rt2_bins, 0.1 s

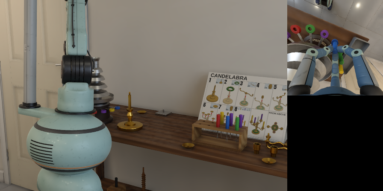R 271 282 143, -5 -1 -100, 15 99 -2, 10, tips 0 -13 146, 11 8 146, -10 6 145. Base. Camera -1218 -1047 626, 83 50 -24, 52 -85 0

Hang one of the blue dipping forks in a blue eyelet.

0 128 128 128 128 128 128 255 129 122 131 134 134 133 124 130 130 128 128 128
